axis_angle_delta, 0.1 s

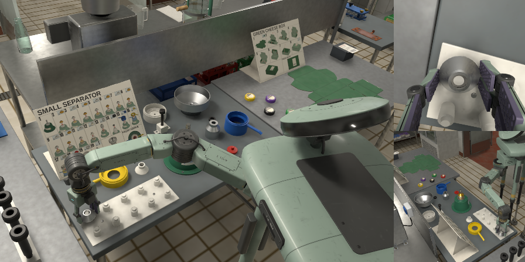R 429 626 39, 0 0 -100, 61 -79 0, 56. Base. Camera -403 522 1130, 72 -25 -65, -26 -96 8

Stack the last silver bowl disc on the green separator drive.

position: 0.0 0.0 4.4; rotation: 0.84 -0.47 0.27 0.1; gripper: 5.4
base: 0.0 0.0 0.0
